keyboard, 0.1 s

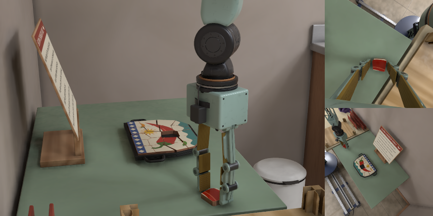R 115 508 996, 0 100 0, 55 0 -83, 69. Base. Camera 539, 0 30 95, 100 1 0

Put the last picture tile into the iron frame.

> x17
